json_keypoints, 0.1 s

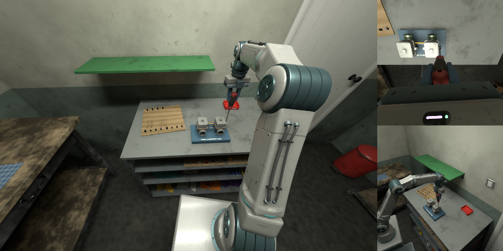R 600 5 289, -6 -1 -100, 27 -96 0, 31. Camera 3 161 672, 69 9 -72, 13 -99 0
{"arm": {"points": [607.2, 6.9, 408.4, 593.3, 29.8, 288.7, 607.3, -19.5, 288.6]}}

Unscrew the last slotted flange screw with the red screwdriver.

{"arm": {"points": [604.3, 6.3, 407.3, 591.5, 25.2, 287.6, 603.2, -15.7, 287.4]}}
